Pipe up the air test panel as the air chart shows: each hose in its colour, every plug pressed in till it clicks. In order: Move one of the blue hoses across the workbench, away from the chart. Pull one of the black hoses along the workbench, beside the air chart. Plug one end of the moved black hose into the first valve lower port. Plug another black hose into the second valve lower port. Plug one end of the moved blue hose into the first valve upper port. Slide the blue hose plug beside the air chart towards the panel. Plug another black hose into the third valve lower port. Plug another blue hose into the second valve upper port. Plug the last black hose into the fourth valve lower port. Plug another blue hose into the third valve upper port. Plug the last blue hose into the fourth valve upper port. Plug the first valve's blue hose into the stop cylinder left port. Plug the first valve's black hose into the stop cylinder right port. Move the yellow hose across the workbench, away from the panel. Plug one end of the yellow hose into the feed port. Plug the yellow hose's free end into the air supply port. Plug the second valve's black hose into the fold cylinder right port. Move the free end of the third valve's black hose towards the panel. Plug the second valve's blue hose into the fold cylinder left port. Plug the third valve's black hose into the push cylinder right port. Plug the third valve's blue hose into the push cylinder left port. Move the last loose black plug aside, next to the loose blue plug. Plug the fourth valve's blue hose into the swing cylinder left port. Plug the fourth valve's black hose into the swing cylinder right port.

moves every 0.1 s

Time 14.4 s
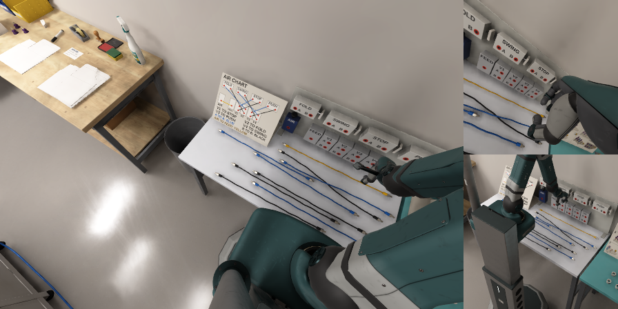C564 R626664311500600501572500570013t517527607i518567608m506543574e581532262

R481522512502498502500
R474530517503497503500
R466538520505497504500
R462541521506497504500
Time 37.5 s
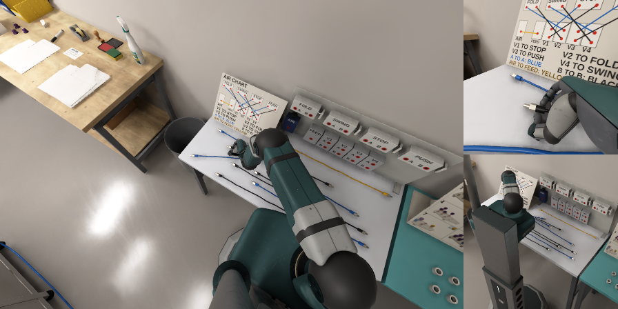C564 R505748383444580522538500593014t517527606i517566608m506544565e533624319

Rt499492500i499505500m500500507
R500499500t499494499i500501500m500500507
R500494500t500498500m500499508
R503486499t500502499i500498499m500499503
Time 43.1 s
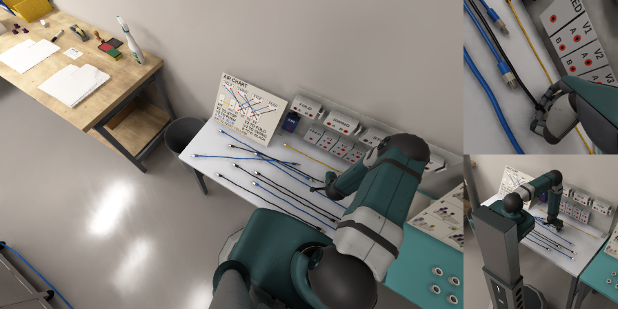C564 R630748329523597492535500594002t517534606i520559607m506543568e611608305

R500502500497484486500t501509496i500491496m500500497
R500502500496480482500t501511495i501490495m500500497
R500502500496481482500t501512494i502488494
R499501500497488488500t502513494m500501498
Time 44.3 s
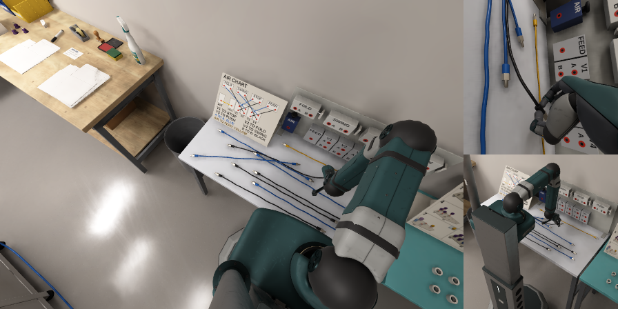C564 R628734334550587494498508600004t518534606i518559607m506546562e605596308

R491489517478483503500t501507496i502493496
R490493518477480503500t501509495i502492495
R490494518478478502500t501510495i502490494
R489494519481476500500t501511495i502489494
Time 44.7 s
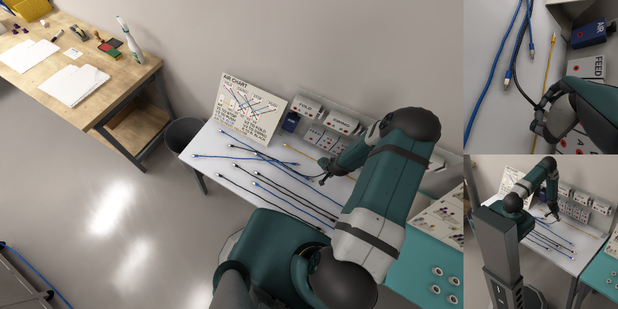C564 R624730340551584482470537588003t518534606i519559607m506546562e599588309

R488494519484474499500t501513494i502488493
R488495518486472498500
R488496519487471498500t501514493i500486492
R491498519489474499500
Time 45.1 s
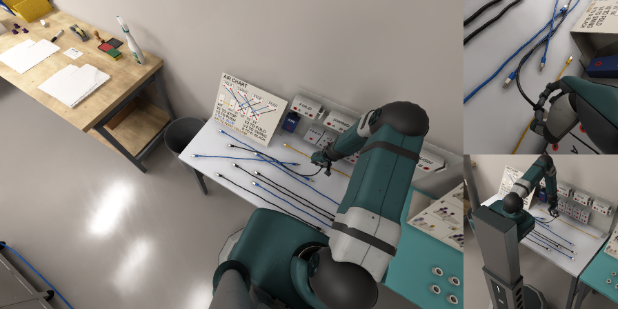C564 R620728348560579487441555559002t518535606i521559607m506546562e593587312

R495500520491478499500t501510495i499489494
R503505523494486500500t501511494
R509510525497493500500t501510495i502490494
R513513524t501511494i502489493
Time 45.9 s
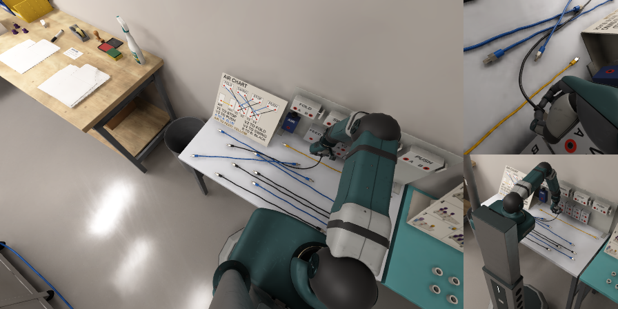C564 R625734365563578493430560539002t518535606i519558608m506546562e593602316

Rt500508496i501491495
Rt500506497i499493496
hold
Rt501506497
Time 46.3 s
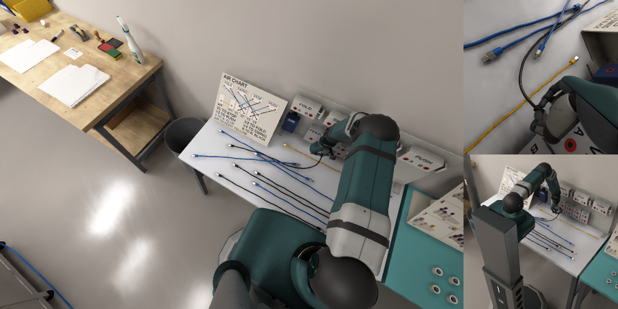C564 R625734366563577493430560539003t518534607i519558607m506546562e593603316

hold
R499500499
R497499496
R494498490
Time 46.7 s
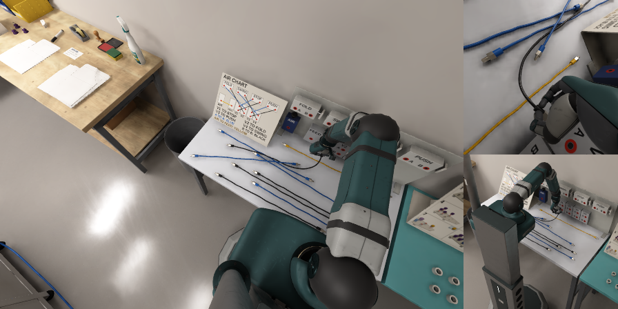C564 R625734365563577493430560539003t518534607i519558607m506546562e593602316

R490496483
R487495478t500507496
R486496475501502500500t500509496i501492496m500499501
R490497476503507500500t501510495i502490494
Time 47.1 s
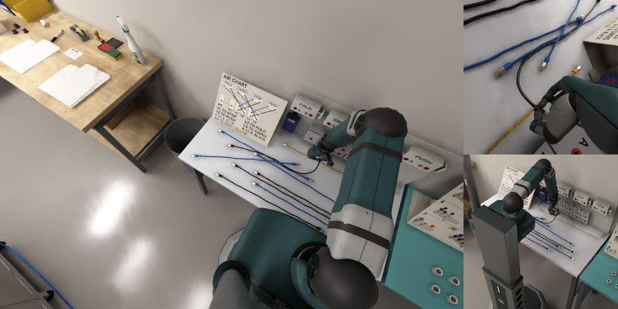C564 R620732356563577493431560540003t518534606i518558607m506545562e592595315

R497499479506515501500t501512494i502489493
R503501481508522502500t502513493i503488492
R507502483510526502500t502515492i503487491
R508503485512528503500
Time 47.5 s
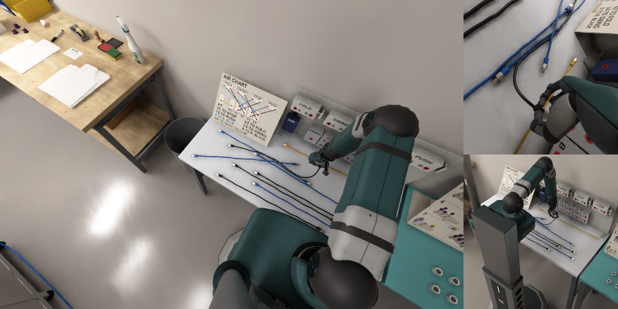C564 R620733348558580485445553565002t518535606i522558607m506545563e594592313

R509503485513529503500
R510503484514529504500
R511503482515530504500
R511504481515530505500
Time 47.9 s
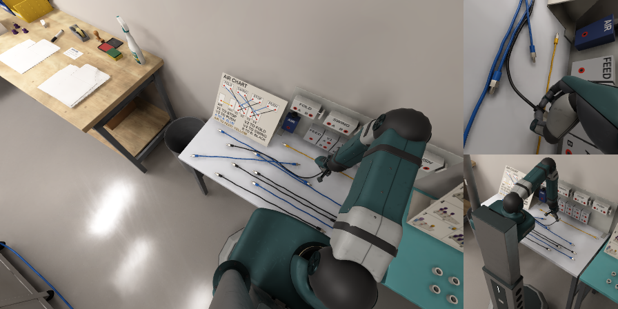C564 R623734341545587479477534591002t518534607i518558607m506545563e599591310

R511504481515529505500
R512505481516528505500
R511506481516527505500
R510508482515524505500
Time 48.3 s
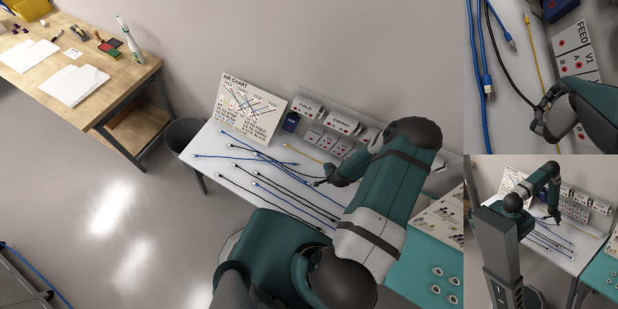C564 R627736333530594484516512598002t518534607i518558607m506545563e606595307

R509511485512519504500
R506516489508513503500t501512494i502489494m500501499
R503521494504507501500t500507496i501493496
R502521497502503500500t500506497i501494497
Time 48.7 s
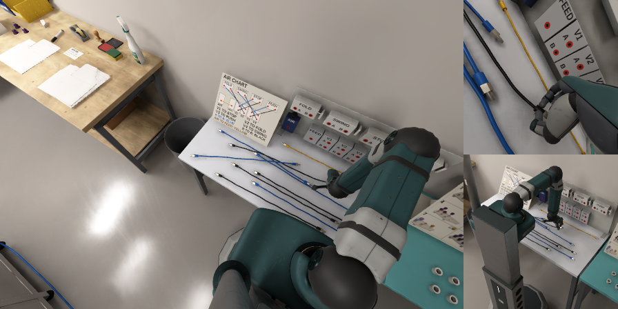C564 R629743329522597491535501594003t518534607i518558607m506545562e610603305

R501515499
R501509500
R500504500
Rt501508497i502492496
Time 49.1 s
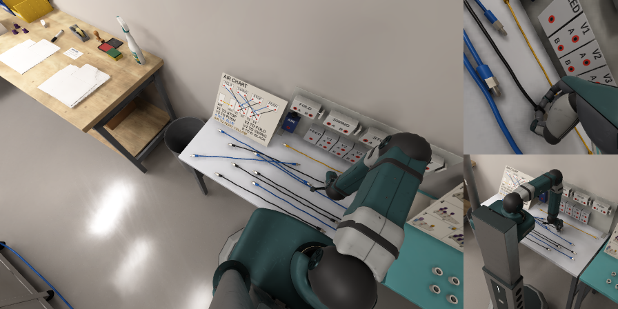C564 R630747329522597492536500593003t517534606i518558607m506546562e611607305

Rt501510496i502491495m500499501
Rt501511495i502489494
Rt502512494i502488493
R500500500t502513493i502487492
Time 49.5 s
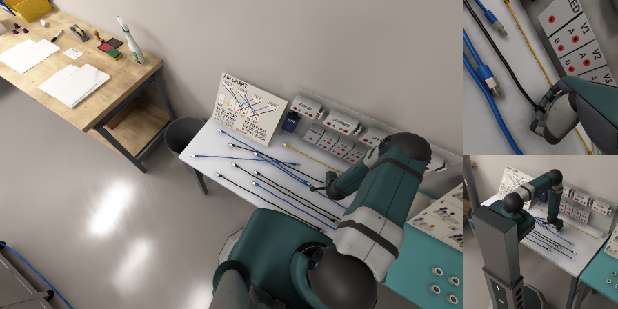C564 R630747329522597492536500593002t517534606i519558607m506545563e611607305

hold
Rt502513494
R500500500500500500500
hold
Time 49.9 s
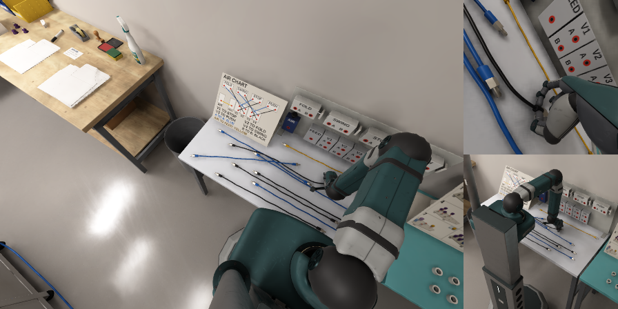C564 R630747329522597491536500593001t517534607i526557607m506545563e611607305

Rt501508496i495491494
R500501500t500501499i499500500
R500502499t500498500i501502500
Rt501496501i504503500
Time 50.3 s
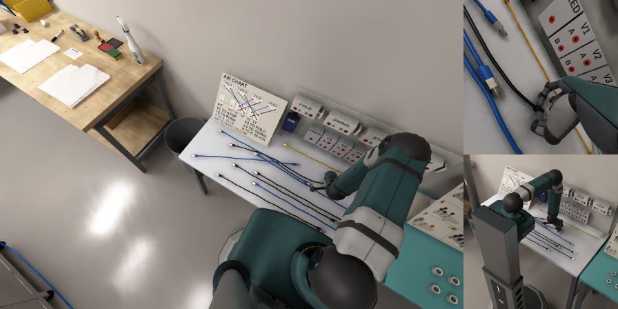C564 R630747329522597492536500593003t516534606i524558607m506545563e611607305

Rt500491500i503510500m500499502
Rt500492499i498513501m500499506
Rt500494500i494509501m500498507
Rt500498500i491505501m500500506
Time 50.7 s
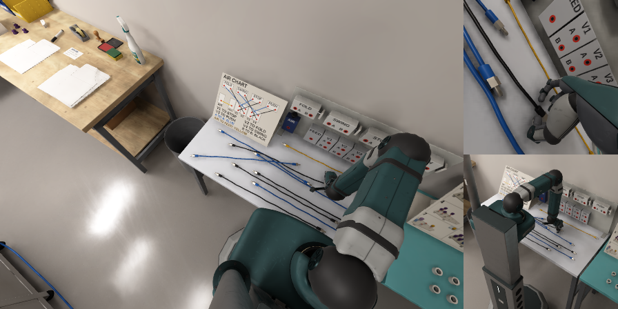C564 R630748329522597491536500593017t517525606i524570608m506543568e611608305

R501498500i494500500m500500505
R500493500m500501504
R502487499i499499500
R505482497500501500500
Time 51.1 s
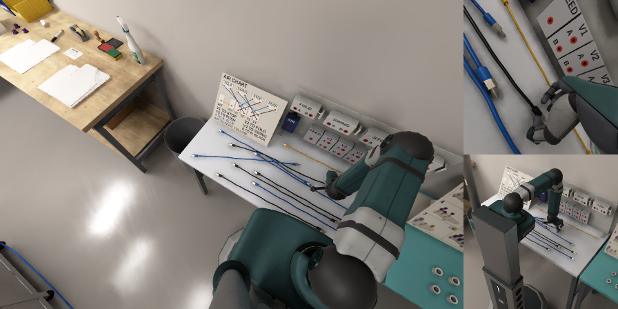C564 R630745329522597491536500593018t517524606i518570608m506544574e611605305

R512480493500503500500t500501500i499499500
R520482489500505500500t501504499i500496498m500500499
R523487487500506500500t500501499i500498499m500500501
R519493488500505500500t501504499i501495499m500500498
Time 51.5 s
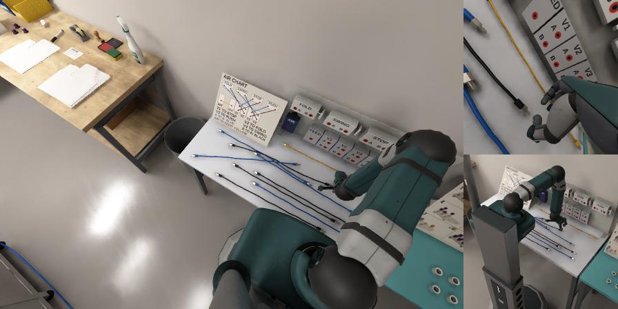C564 R637738325522597490542500591014t517526606i517567607m506544574e614598301

R513497492500503500500t500499500i500500501m500500501
Rt500503499i500497499m500500499
Rt500499500i500499500m500500501
R501499500500500500500t500502500i500497499m500500499
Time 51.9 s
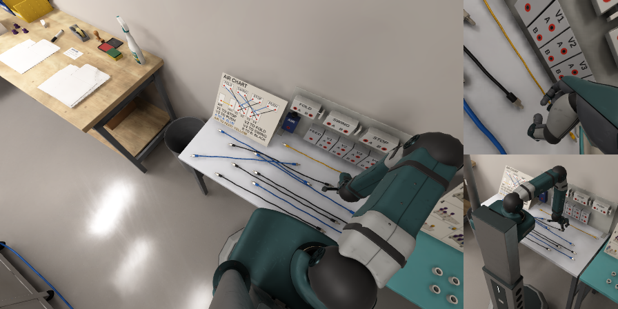C564 R640737323522597489545500589011t517528605i518565607m506544573e616597299

Rt500499501i500502501m500500501
R498501500500499499500t500500501i500500501
R494504502499496498500t500500501i500501501
R489507506498491496500
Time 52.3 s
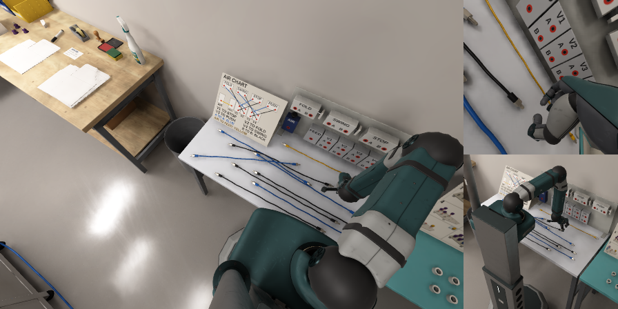C564 R639737323523597489542500591012t517528606i518565608m506544574e616598299

R484509509497487493500
R482511510498485492500
R482512509498486492500
R485513507498488493500
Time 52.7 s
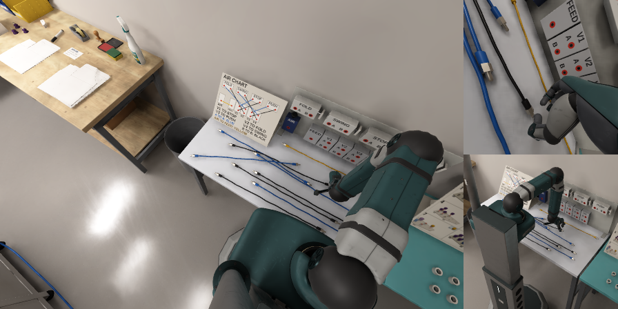C564 R633742327536593492524500597011t517528607i518565608m506544574e612603304

R490515505499492496500
R495515503500496498500
R498513501
R499509500
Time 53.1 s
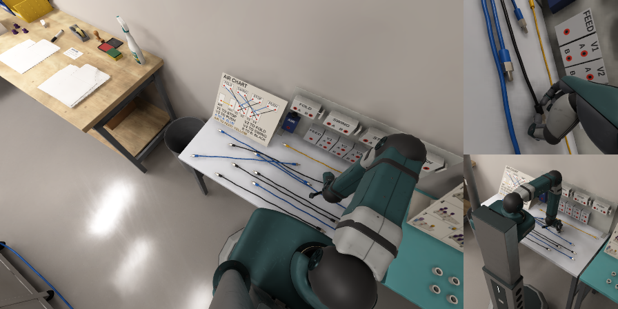C564 R630748328540591493517500599011t517528607i518565608m506544574e610610306

hold
hold
Rt501505500i500496501
hold
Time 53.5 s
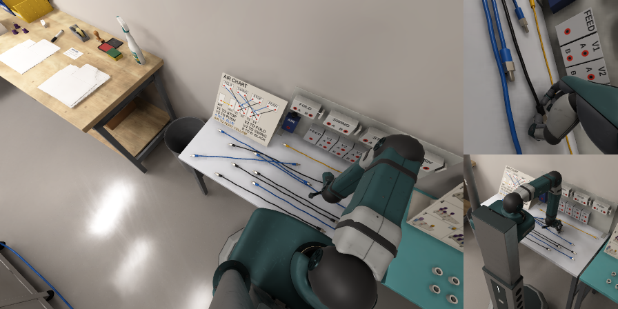C564 R630748329540591494517500599010t517529606i518564607m506544574e610610306

hold
R500501499i500496501
Rt500498500i500499500
Rt500504497i501494497m500500498
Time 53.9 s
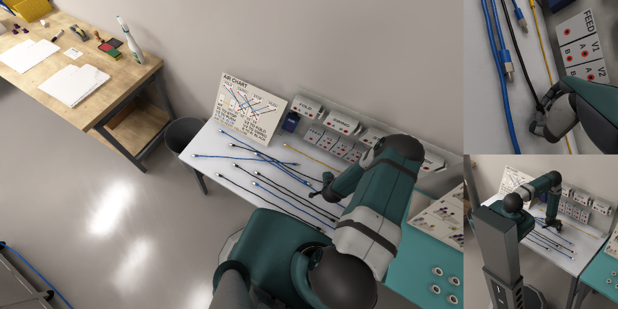C564 R630748329540591494517499599005t518532606i518561608m506544574e610610306

Rt501510494i502490494m500500497
Rt501513494i502488494m500500497
Rt501508497i501493497m500500497
Rt501505498i501495499m500500497
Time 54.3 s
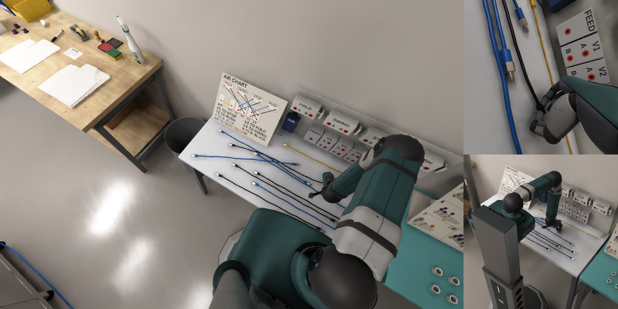C564 R630748329540591493517500599003t517534605i518559606m506544571e610610306

R500500499500497497500t501507497i501493498m500500497
R499501499499491490500t501508496i501492497m500500497
R499502500499486485500t501510495i502490495m500500497
R499502500499485482500t501511494i502489494m500500497
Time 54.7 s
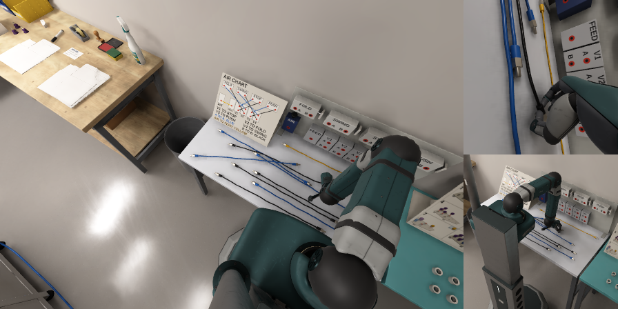C564 R630748329549587496508499600003t518534605i518560607m507544567e609613306

R499502500499488485500t502513494i503488494m500500497
R500501499500494492500i502488494
R500498500500498497500m500501498
R499494501
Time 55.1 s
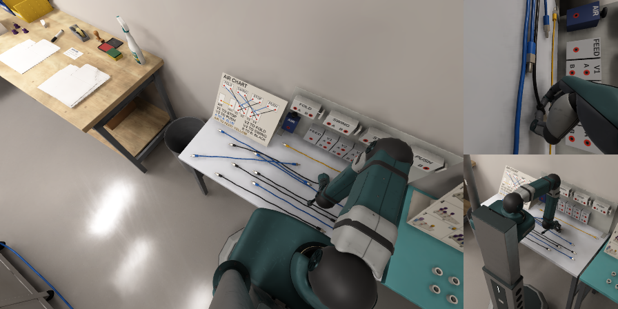C564 R630747329563578503495500600002t518534606i518559606m507544564e608616307

R499485503500499500500t501512494i502490496m500501499
R497475505500498500500t500507496i501494498
R496470508498497500500t500505497i500496499
R495472510494495500500i501496499
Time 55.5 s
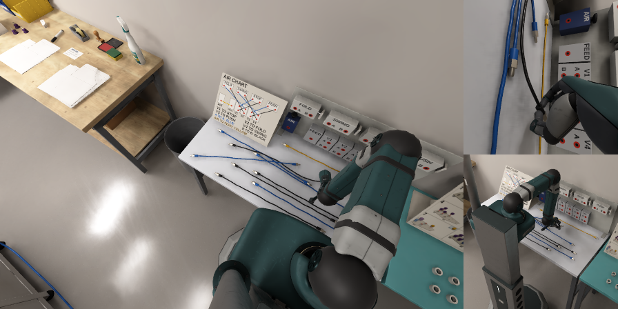C564 R629738331563578504492501600003t518534606i518559607m506545563e607607308

R494478512488491501500
R492484515482487501500
R491489518478483501500
R490492519476480501500t501507496i501493496
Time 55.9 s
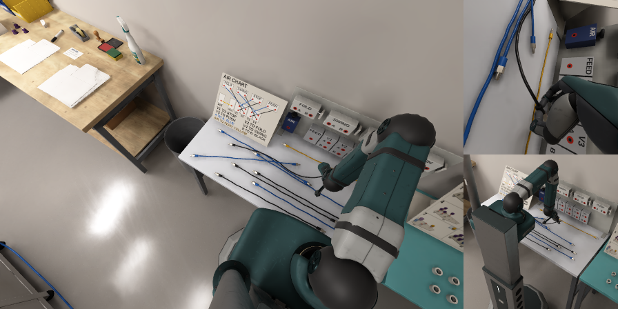C564 R626731337562578497474524594003t518534606i519559607m506545563e602593309

R489493520477478500500t501509495i501492495
R488494521480476499500t501510494i501491495
R487495521483475497500t502512494i502490495
R487495521486473496500t501513493i502489495
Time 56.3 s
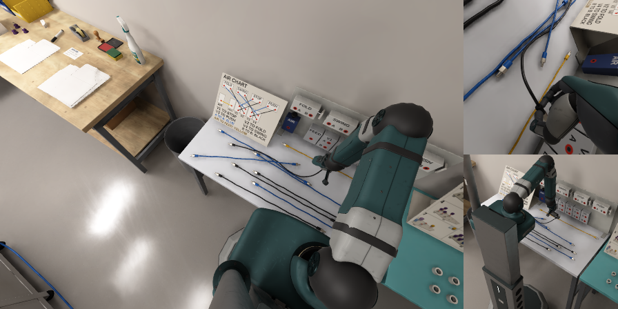C564 R622728345565576496447549569003t518534606i518559606m506545563e595587311

R489496521488475496500
R493499522490478497500t501515492i502487494
R499503522492484498500t502515492
R506508522495492499500
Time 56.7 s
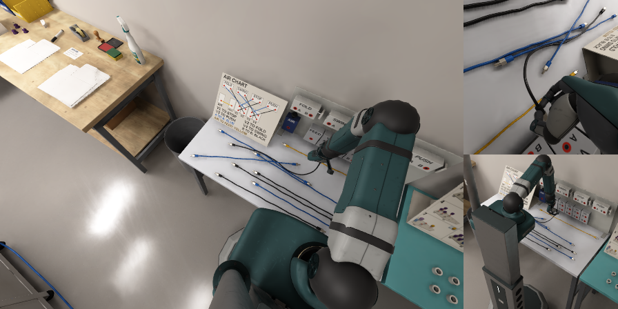C564 R619728355568573507431561540003t518534606i518558607m506545563e591589314

R510510523
R512512522500500500500
R511511519t501512494i502490495
R509508514t501507496i501494497
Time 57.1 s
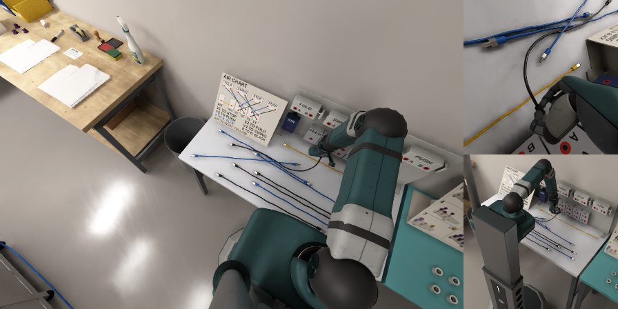C564 R624732364568573507431561538003t518534606i519558607m506545563e592597315

R505505508i501495498
R502502504
hold
hold
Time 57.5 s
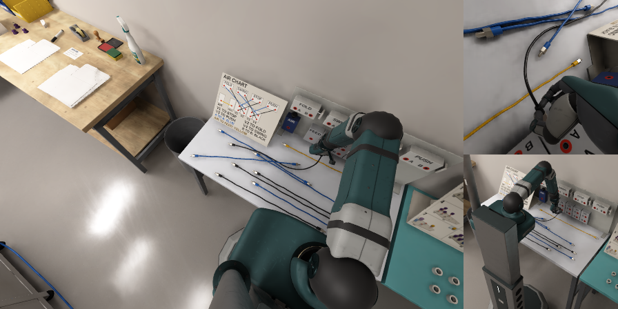C564 R626734366568573507431561538003t518534606i519559608m506545563e592600315

hold
R500500501499501501500
R501500503497502502500
R502499505495502503500
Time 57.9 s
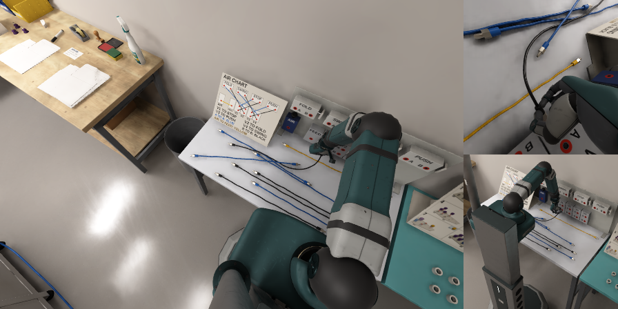C564 R626734367567574504430561538003t518534606i519559608m506545563e592601316

R503499506494502503500
R503499506496502503500
R503500504498501501500
R503500504
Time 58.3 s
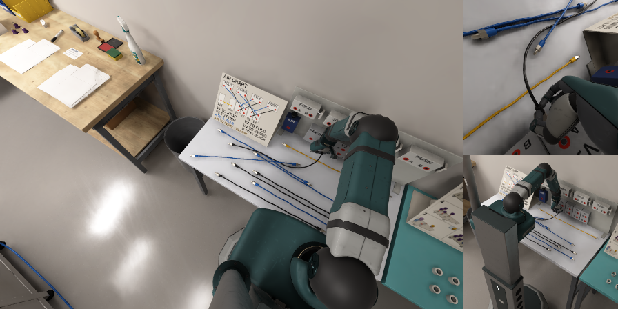C564 R627734369565576498429561536003t518534606i519559608m506545563e593604316

R503500504
R503499505
R502500505
R503500505
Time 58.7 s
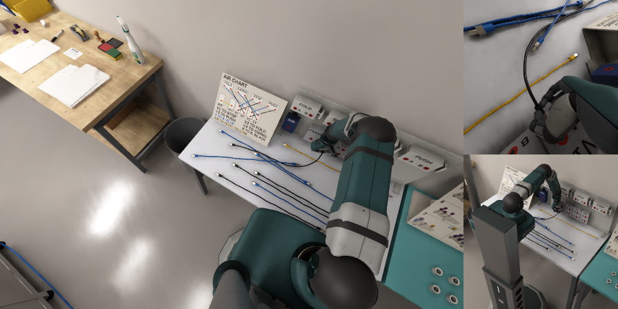C564 R628734371565576498429561536003t519534606i519559608m506545563e593605316

R503500505t500508496i501492496
R503499505t500510495i501491495
Rt500512495i501490495
R502499503t500513493i502489494
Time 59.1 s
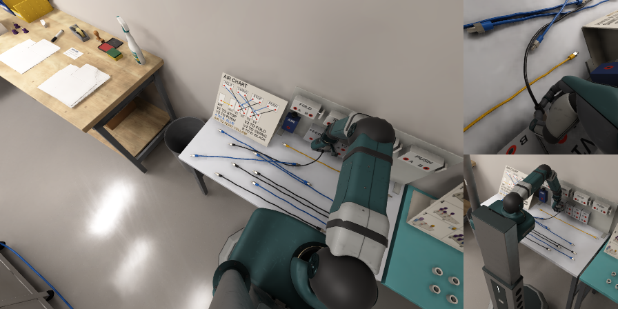C564 R628734372565576498429561535003t519534606i518559607m506545563e593606316

Rt501514492i503488493
Rt501515492i503487493
Rt500515492
Rt499515492
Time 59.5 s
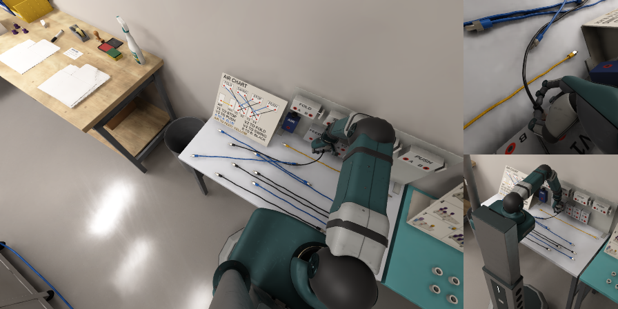C564 R629734372565576499430561536002t521534606i527557607m506545563e593606316

hold
R500500501
R501500502
R503499503
R504498505
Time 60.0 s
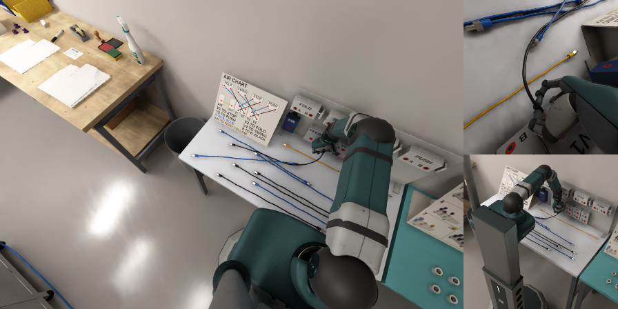C564 R629733372565576498430561536002t521534606i528557607m506545563e593607316

R504498506500500500500t500515492i494488492
R505498507
R505498509500500500500
R506497510
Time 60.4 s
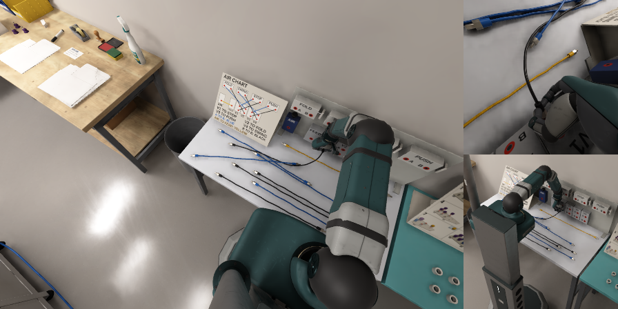C564 R630734373565576498429561535001t522536605i518559608m506545563e594608316

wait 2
R504497506
Rt499512494i503486492
hold
R504497506
R504497507501501500500
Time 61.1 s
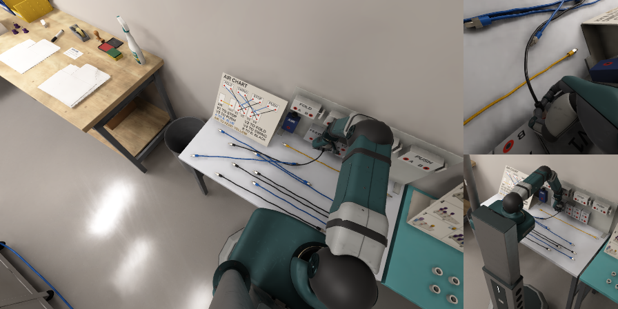C564 R630734374565576498429561535001t522536605i518559608m506545563e594609316

R505497508
hold
R505497508t497511494
hold
hold
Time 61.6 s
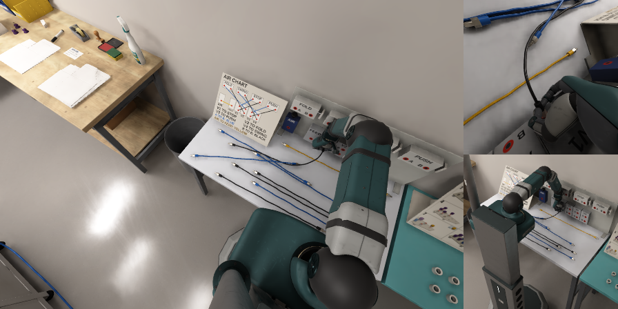C564 R631734374565576498429561535001t522536605i519559608m506545563e594609316

R503498505
R501498503
R500499501t498512494
R499499500t498509495i502489494
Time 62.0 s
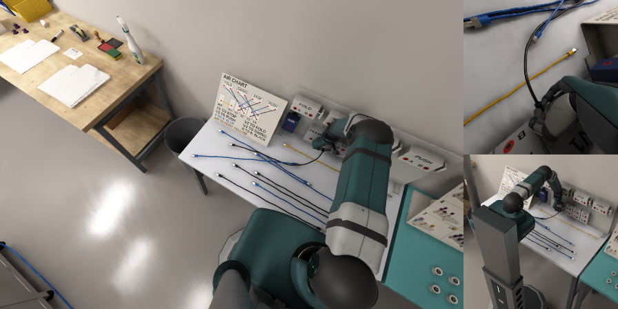C564 R630734373565576498429561536001t521536605i518559608m506545563e593608316

R499499500500500500500t500503498i501496498
Rt501499500i500501500
Rt501497500i500503500
Rt500496500i499505500
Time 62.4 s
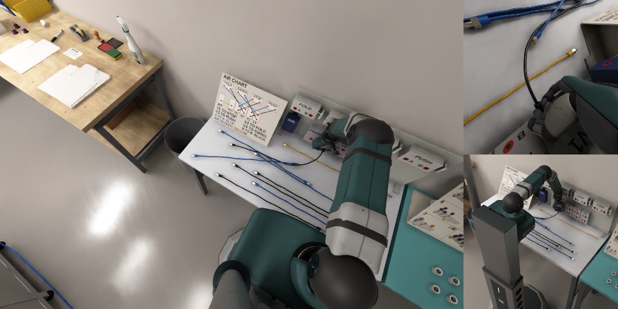C564 R630734373565576498429561536005t522534605i518562608m506545563e593608316

R500500500t498494500i499507499m500499505
Rt497494502i499505500m500499506
Rt497496501i500502500m500500506
Rm500500506
